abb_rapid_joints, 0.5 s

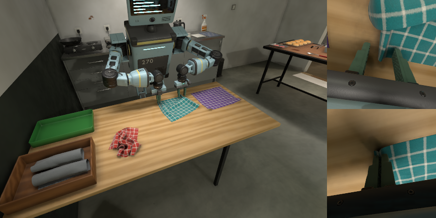R joints 99 24 -96 115 -106 85 -88, 367 -57 23, -5 0 -100, 0 100 0, 2. L joints 93 41 -91 127 -115 87 88, 364 141 27, 5 -1 -100, 1 -100 1, 40. Torso joints 425. Base. Camera 1340 -350 681, -77 26 -59, 35 94 -4
T_ROB_R: MoveAbsJ [98.5,24.5,-96.0,114.9,-105.6,84.7,-88.1], vmax, fine, tool0;
T_ROB_R: g_MoveTo 2.3;
T_ROB_L: MoveAbsJ [93.1,40.9,-91.3,127.2,-114.9,87.0,87.6], vmax, fine, tool0;
T_ROB_L: g_MoveTo 40.5;
Set_torso [425.2];
Set_base [0.0,0.0,0.0];

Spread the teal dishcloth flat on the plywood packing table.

T_ROB_R: MoveAbsJ [97.9,24.4,-96.7,114.9,-107.1,84.2,-87.6], vmax, fine, tool0;
T_ROB_R: g_MoveTo 1.2;
T_ROB_L: MoveAbsJ [93.2,42.0,-91.3,128.0,-114.9,87.4,87.3], vmax, fine, tool0;
